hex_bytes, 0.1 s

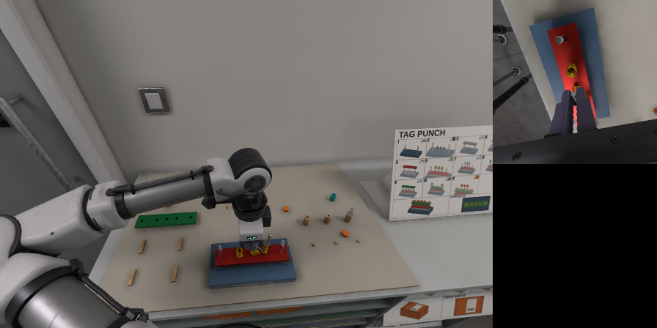R 7 457 265, 1 100 -2, -7 2 100, 7. Base. Head -5 39. Camera 1460, 0 63 78, 100 0 0

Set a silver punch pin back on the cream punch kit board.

8058007F9800800800FFF800800800800800
